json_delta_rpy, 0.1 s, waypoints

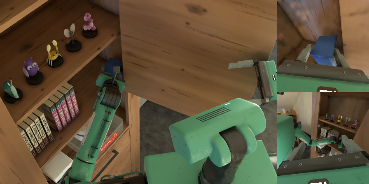R 336 -148 408, 10 99 -10, 95 -7 31, 110. L 713 209 113, 95 -9 -31, -23 -86 -46, 68. Camera -245 228 1178, 61 -9 -79, -15 -99 -1

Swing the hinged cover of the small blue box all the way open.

{"right": {"position": {"x": -0.1, "y": 0.2, "z": 0.0}, "rotation": {"roll": 0.0, "pitch": -0.1, "yaw": 0.0}}, "left": {"position": {"x": 0.2, "y": 1.0, "z": -3.4}}}
